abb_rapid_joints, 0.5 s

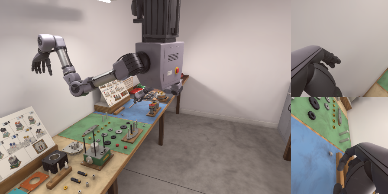R joints 0 29 93 64 -59 -89, 493 -361 931, 46 -9 -89, 30 95 6, 14, tips 15 26 108, 23 67 110, 5 43 74, -11 40 66, -27 37 60. L joints 56 27 95 27 -114 3, 592 424 1370, 0 0 -100, -100 0 0, 96, tips 15 12 123, 26 -105 124, 5 -106 125, -16 -106 122, -40 -102 103. Torso joints 789. Base. Camera -585 944 1618, 56 -75 -35, -80 -60 0
T_ROB_R: MoveAbsJ [0.4,29.0,93.1,64.1,-58.6,-88.9], vmax, fine, tool0;
T_ROB_R: g_MoveTo 14.2;
T_ROB_R: Set_thumb [15.0,25.9,108.4];
T_ROB_R: Set_index [22.7,66.9,110.0];
T_ROB_R: Set_middle [5.0,43.3,74.3];
T_ROB_R: Set_ring [-11.3,40.1,66.1];
T_ROB_R: Set_little [-27.0,37.5,59.7];
T_ROB_L: MoveAbsJ [56.3,26.5,95.5,27.5,-114.2,2.7], vmax, fine, tool0;
T_ROB_L: g_MoveTo 96.0;
T_ROB_L: Set_thumb [15.0,12.0,123.1];
T_ROB_L: Set_index [25.9,-105.4,124.4];
T_ROB_L: Set_middle [5.0,-106.2,125.3];
T_ROB_L: Set_ring [-16.1,-106.3,121.7];
T_ROB_L: Set_little [-39.7,-102.0,103.2];
Set_torso [788.5];
Set_base [0.0,0.0,0.0];

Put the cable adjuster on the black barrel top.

T_ROB_R: MoveAbsJ [3.7,3.4,82.7,41.7,-35.3,-100.1], vmax, fine, tool0;
T_ROB_R: Set_thumb [15.0,25.7,108.4];
T_ROB_R: Set_index [22.5,66.9,109.9];
T_ROB_R: Set_middle [5.0,43.4,73.8];
T_ROB_R: Set_ring [-11.3,40.1,66.2];
T_ROB_R: Set_little [-27.1,37.5,59.2];
Set_base [0.2,0.1,0.0];
